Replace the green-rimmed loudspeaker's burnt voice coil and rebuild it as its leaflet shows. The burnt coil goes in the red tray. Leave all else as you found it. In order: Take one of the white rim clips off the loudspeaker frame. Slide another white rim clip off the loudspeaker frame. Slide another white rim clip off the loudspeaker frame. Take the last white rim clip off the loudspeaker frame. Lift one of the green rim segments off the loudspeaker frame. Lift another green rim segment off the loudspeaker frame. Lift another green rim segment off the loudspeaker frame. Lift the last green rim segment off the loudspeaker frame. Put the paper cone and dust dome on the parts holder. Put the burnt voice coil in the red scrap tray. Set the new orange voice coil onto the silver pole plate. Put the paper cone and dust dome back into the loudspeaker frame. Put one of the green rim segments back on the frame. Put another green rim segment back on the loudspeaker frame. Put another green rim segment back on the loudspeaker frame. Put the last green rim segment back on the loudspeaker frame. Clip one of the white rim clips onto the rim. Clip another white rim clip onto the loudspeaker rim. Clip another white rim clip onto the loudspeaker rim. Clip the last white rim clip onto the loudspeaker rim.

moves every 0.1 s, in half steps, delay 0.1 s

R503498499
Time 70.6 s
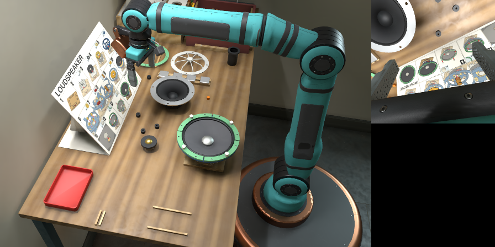C547 R467703497500600500456500410110

B497497505
B490490519
B481480537
B473472552
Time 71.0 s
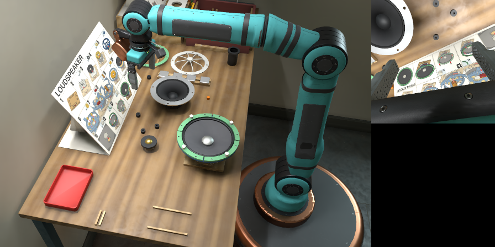C547 R470703490500600500460500408110

B469468561
B469467563
B472470557
B478477544
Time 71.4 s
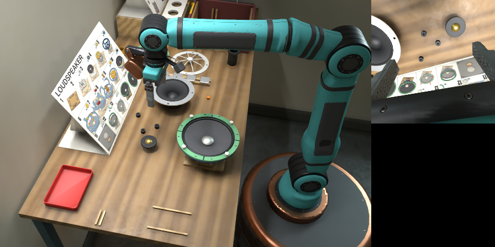C547 R484703469500600500477500403110

B486486526
hold
hold
hold
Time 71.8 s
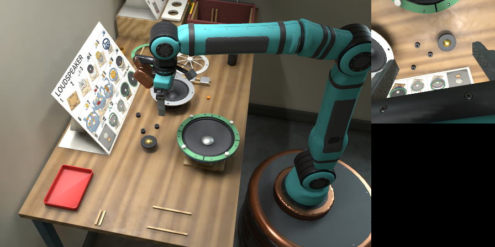C547 R488703464500600500482500402110

hold
hold
hold
hold
R515504481500500500460
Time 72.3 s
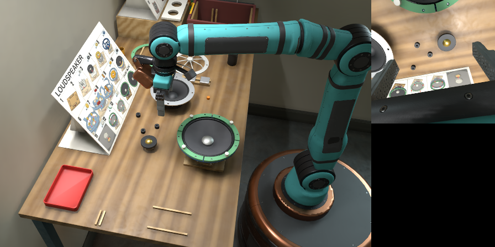C547 R488703464500600500481500402110

R529512459500500500460
R545522431499500502460
R557530413499500502460
R563536402500500500462
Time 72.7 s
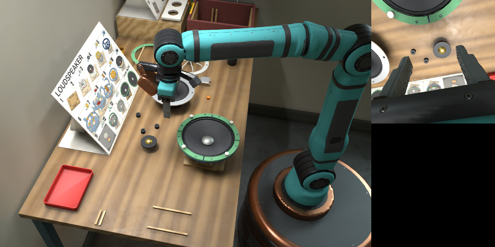C547 R494706455500600500481500402045

R564538401
R554536418
R539534442
R524522470
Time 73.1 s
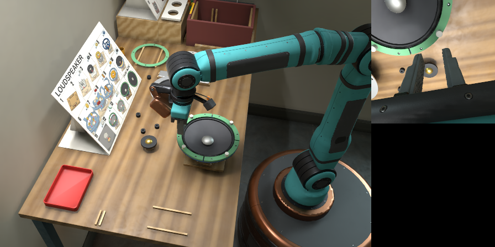C547 R503713440500600501481501402028

hold
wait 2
R502498501
hold
hold
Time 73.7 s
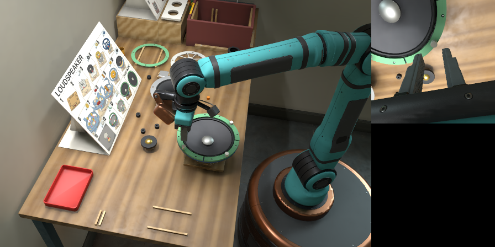C547 R504714439500600500481500402028

hold
R504496502
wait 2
R500502500
R497510501
R497524501
R499536502
R502544501
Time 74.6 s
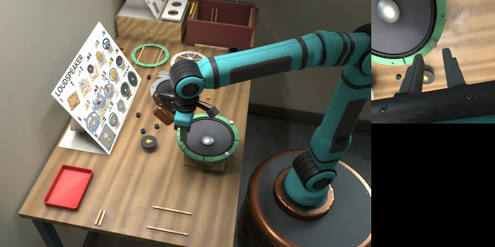C547 R504717439500600500481500402028

R502546501
R502548501
R502546501
R502536501
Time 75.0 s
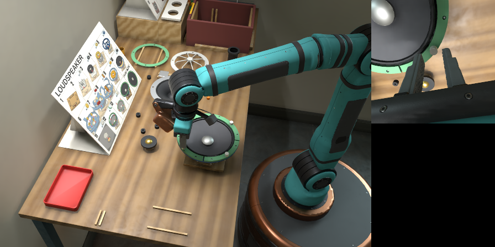C547 R503725439500600500481500402028

R502522501
R502508501499500502500
hold
hold
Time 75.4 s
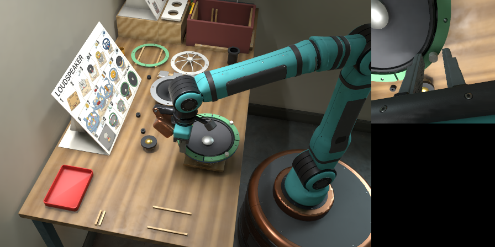C547 R503729439500600500481500402028

R502498501500500500472
hold
hold
hold
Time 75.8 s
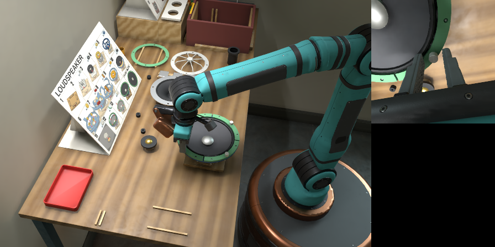C547 R503729439500600500481500402028

hold
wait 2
R504494502
R504490502
hold
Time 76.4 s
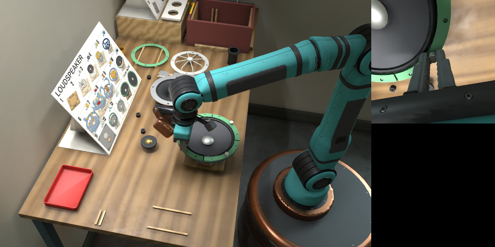C547 R503729439500600500481500402012

hold
R502490501
hold
hold
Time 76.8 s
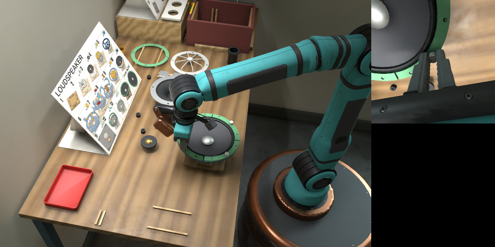C547 R503728439500600500481500402012

hold
R502488501
R501480498500498500500
R491472484500492500500
R477476467500484500500
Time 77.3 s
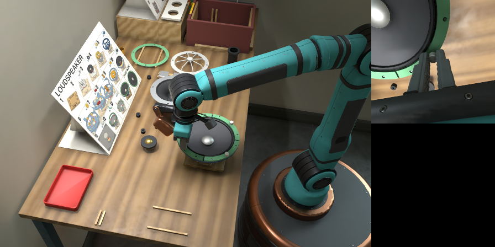C547 R503727439500600500482500402012

R464504450500476500500
R457538442500472500500
R460570444500474500500
R467590452499478502500
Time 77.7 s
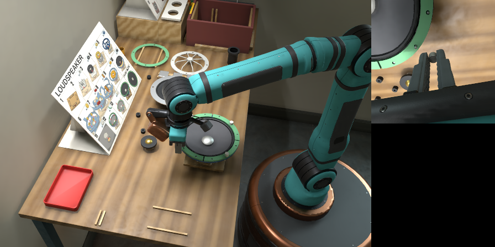C547 R497728430500600501495501400012

R475600463499482502500
R481602471499486502500
R487590482497490501500
R494574490
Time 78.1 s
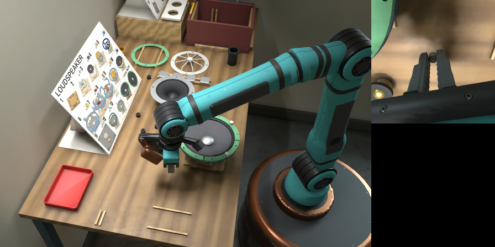C547 R493745424500600501506501400012

R499548497
R502526501
R502510501
hold
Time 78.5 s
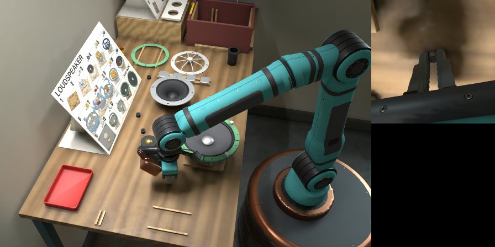C547 R492754423500600499507499400012

hold
hold
R502498501500500500516
hold
hold
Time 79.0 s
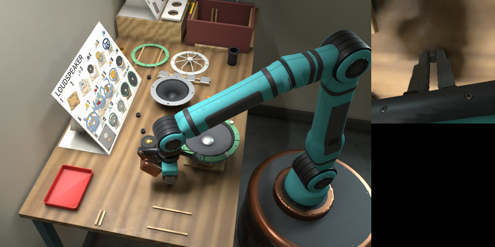C547 R492754423500600500507500400025

hold
R504492502
R504480502
R505460503
R510434503
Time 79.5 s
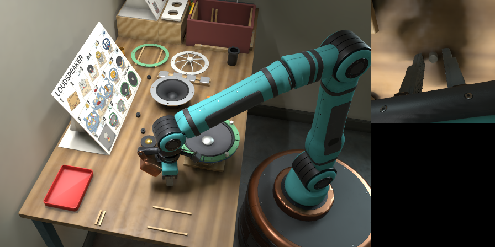C547 R492753423500600500507500400028

R520412504500502500500
R533394507500504500500
R547388510500508500500
R559388512500510500500
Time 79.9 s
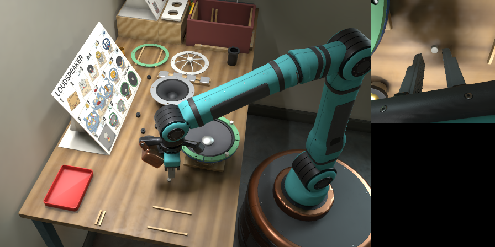C547 R495739424500600500506500400028

R578404516500512500500
R597428519500516500500
R614454522500518500500
R622476524500520500500
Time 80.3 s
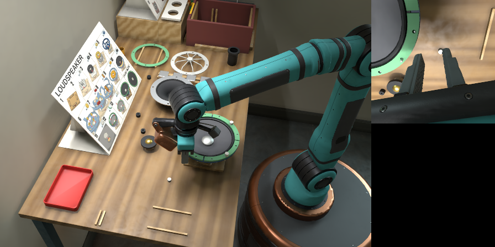C547 R508724426499600500498500400028

R624490523501520498500
R624496523501520498500
R612502521501518498500
R589510517500514500500
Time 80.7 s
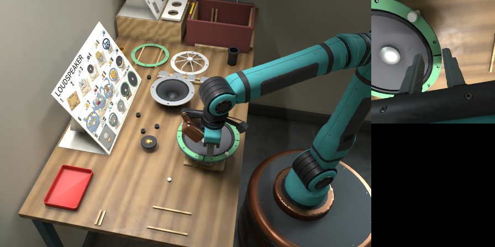C547 R529722430500600500486500401028

R558512511
R528510507
hold
hold
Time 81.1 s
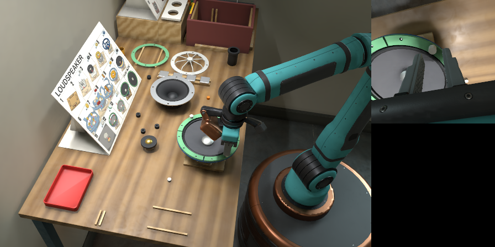C547 R538724432499600500482500402028

hold
R503516499
R503532499
R502534501
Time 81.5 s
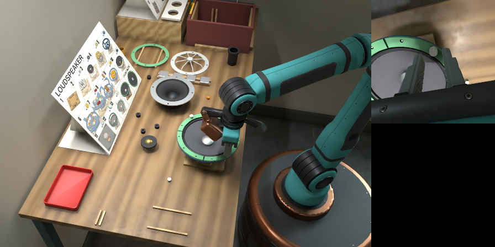C547 R538726432500600500482500402028

R500524500
R502510501500502500500
hold
hold
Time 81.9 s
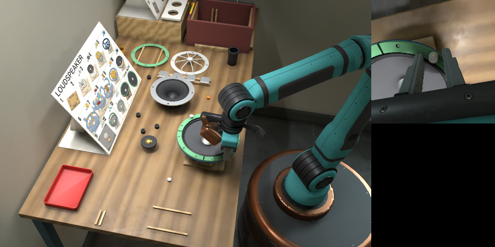C547 R538730432500600500481500402028

R502498501500500500472
hold
hold
hold
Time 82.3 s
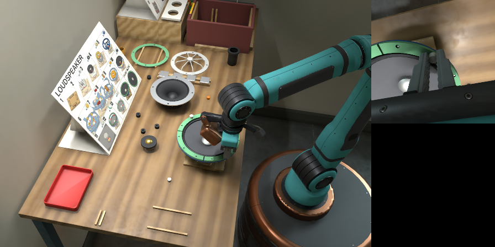C547 R538730432500600500481500402012

hold
R500494500
R500490500
hold
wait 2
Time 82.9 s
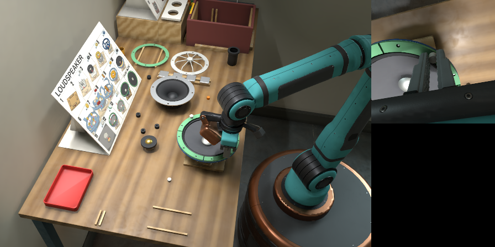C547 R538729432500600500481500402012

hold
R503488499
R503480495
R500480470
R494492440
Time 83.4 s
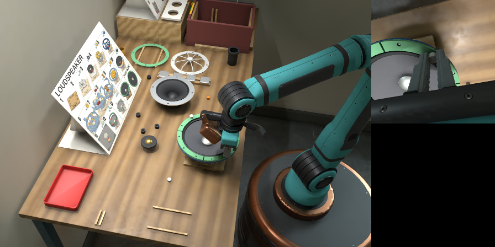C547 R538727432500600500481500402012

R490518410
R489546396
R489568396
R492582399
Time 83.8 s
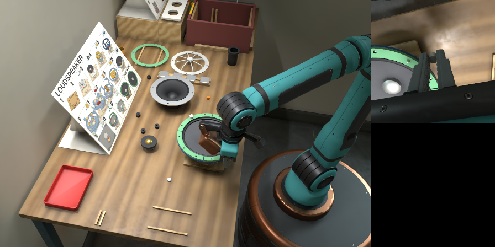C547 R536731417500600501481501402012

R491590404
R492590407
R492584423
R496572445
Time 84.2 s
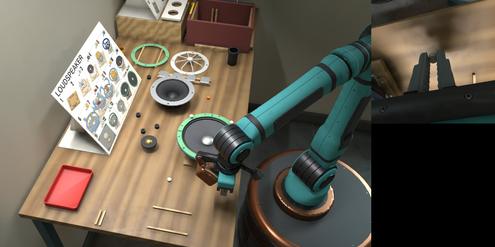C547 R534745401500600501481501402012

R499550470
R501528487
R502510496
hold
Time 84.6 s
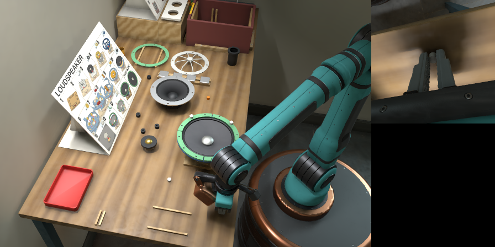C547 R534754395500600500481500402012

hold
hold
R502500501500500500516
hold
hold
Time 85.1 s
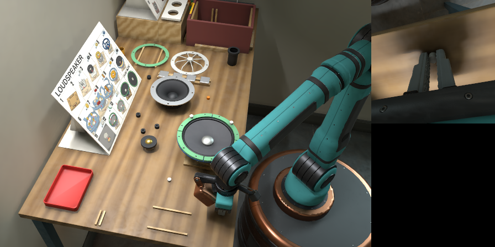C547 R534754395500600500481500402028

hold
R504490502
R504478502
R503458511
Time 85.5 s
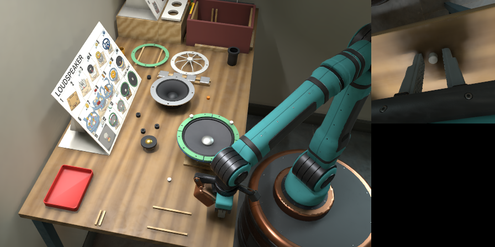C547 R534753395500600500481500402028

R504436525
R508418548
R513408571
R516404591
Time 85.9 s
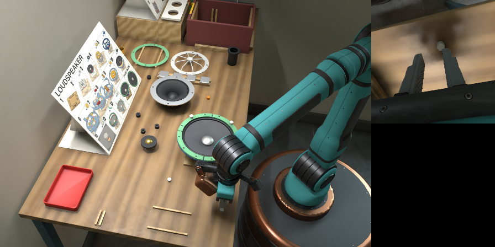C547 R535742402500600500481500402028

R517406601
R520414609
R522428617
R524448625
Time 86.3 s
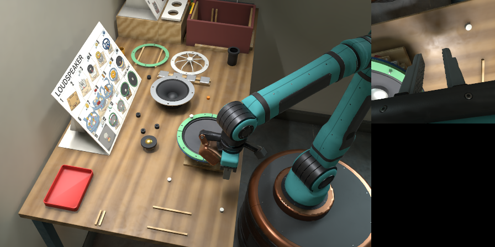C547 R537727419500600499481499402028

R523466632
R523480636
R524490639
R524492639
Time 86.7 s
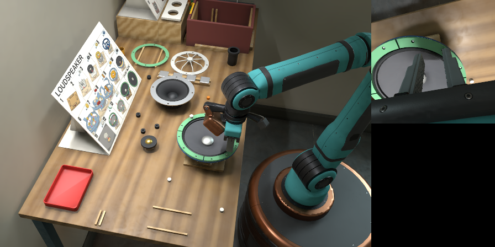C547 R541723441500600499481499402028

R524494639
R521500624
R518508599
R512512566
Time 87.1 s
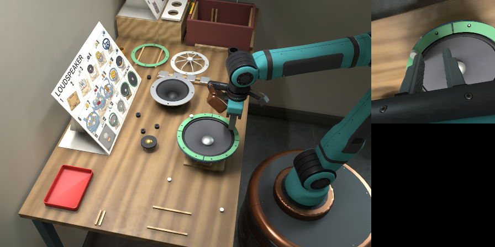C547 R544723462500600499481499402028

hold
R504504514
hold
hold
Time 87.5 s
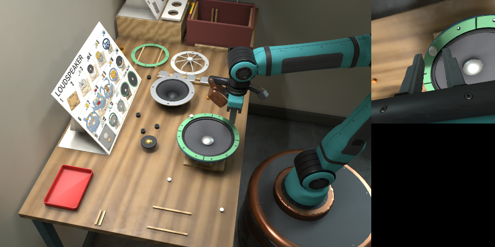C547 R545724467500600500481500402028

hold
R502516501
R500532500
R500536500
R501524498
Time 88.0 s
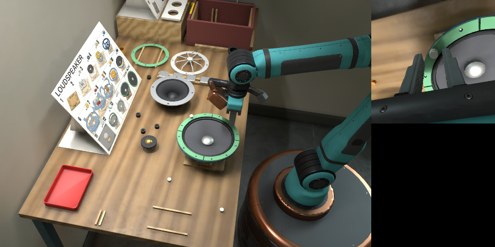C547 R545728467500600500481500402028

R503512499
hold
hold
R502498501500500500472
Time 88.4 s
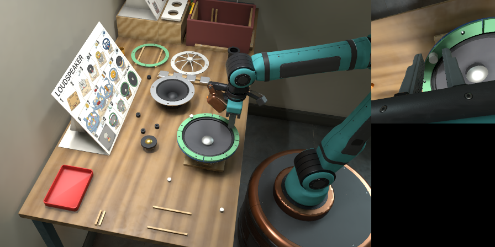C547 R545730467500600500481500402028

hold
hold
hold
hold
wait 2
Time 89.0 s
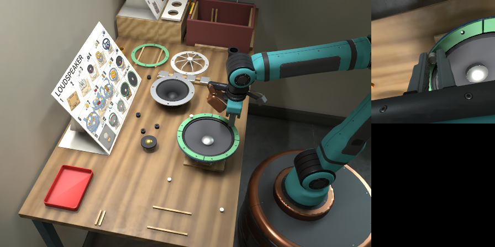C547 R545730467500600500481500402012

hold
hold
R501494498
R501490498
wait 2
R503494499
hold
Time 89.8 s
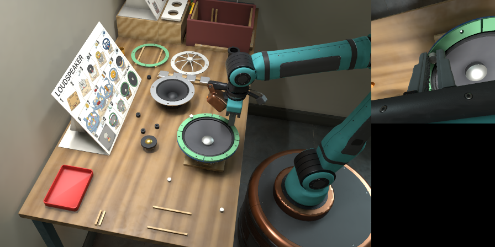C547 R545729467500600500481500402012

hold
R502488501
R502480505
R504480534
R506490567
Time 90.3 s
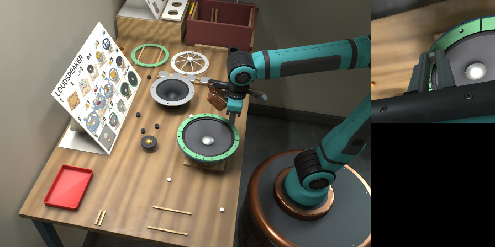C547 R545727467500600500481500402012

R508516598
R508540614
R510566618
R511582613
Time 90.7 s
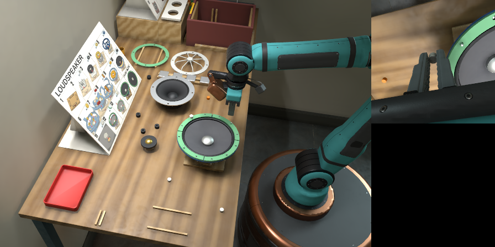C547 R545730483500600499481499402012

R511592609
R509594603
R509588587
R507576566
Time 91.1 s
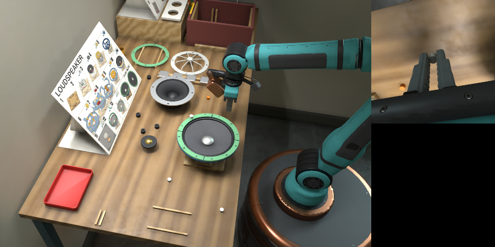C547 R546745501500600499481499402012

R504554539
R504532518
hold
hold
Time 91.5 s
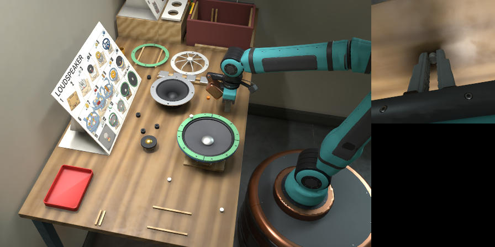C547 R547754507500600500481500402012

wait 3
R501500498
hold
hold
R501500498499500502516
hold
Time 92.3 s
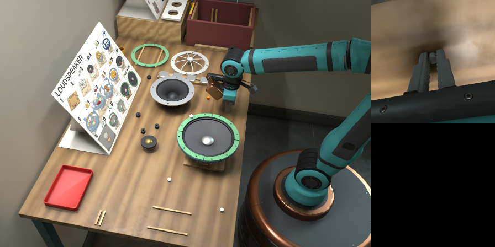C547 R547754507500600500481500402027

hold
hold
R500492500
R500482500
R493462492
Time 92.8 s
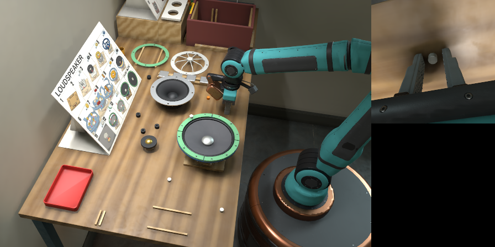C547 R547754507500600500481500402028

R478442478
R460426462
R441416445
R431412434
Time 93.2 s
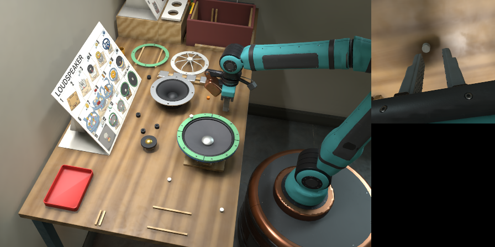C547 R543745503499600500481500402028

R425410429
R420416426
R414426420
R408442415
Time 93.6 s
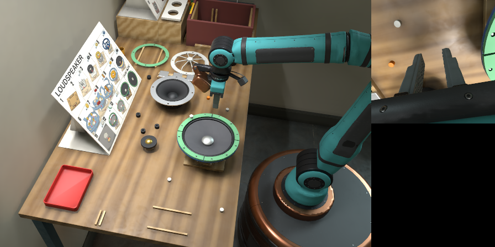C547 R530730492500600500481500402028

R405456411
R413472418
R429490434
R453500456
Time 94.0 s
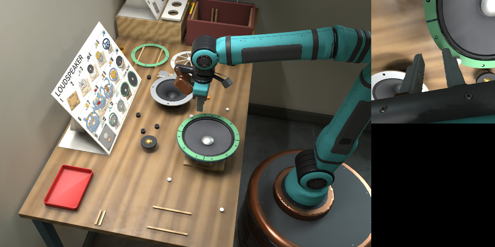C547 R514723478500600500481500402028

R476504478
hold
hold
hold
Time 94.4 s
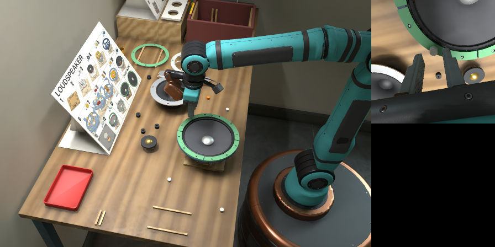C547 R510724473500600500481500402028

R503516499
R501532498
R501536498
R500524500
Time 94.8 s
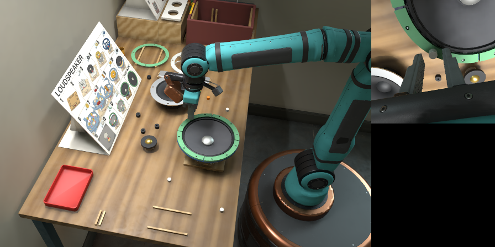C547 R510728473500600500481500402028

hold
hold
hold
R503498499500500500472
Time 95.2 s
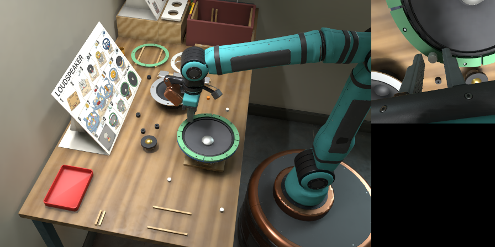C547 R510730473500600500481500402028

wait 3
R503496499
R503492499
R503490499
hold
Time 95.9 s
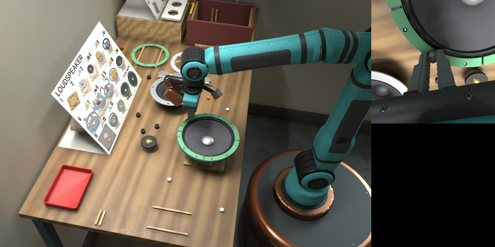C547 R510730473500600500481500402012

hold
hold
R502498501
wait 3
R503488499
